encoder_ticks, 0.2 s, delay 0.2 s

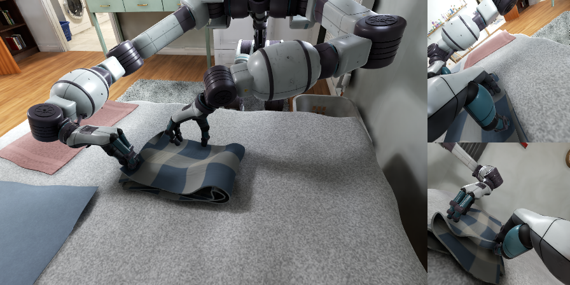R joints 108 43 -56 52 134 -83 -87, 920 -300 65, 3 53 -85, 6 85 53, 0, tips 22 47 154, 31 66 156, 6 64 154. L joints 130 20 -96 90 105 -49 -32, 757 -169 35, 1 0 -100, 7 100 0, 70, tips 22 -12 153, 30 -102 155, 6 -103 154. Torso joints 125. Camera 1357 73 544, -75 -20 -63, -22 97 -5
3274,2532,1415,2642,3574,1105,1058,0,22,47,154,31,66,156,6,64,154,3531,2280,950,3071,3242,1493,1683,70,22,-12,153,30,-102,155,6,-103,154,125

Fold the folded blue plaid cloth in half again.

3275,2532,1415,2642,3573,1104,1058,0,24,70,147,29,50,150,7,59,151,3538,2279,955,3073,3245,1483,1688,77,22,-11,153,30,-104,155,5,-111,155,125
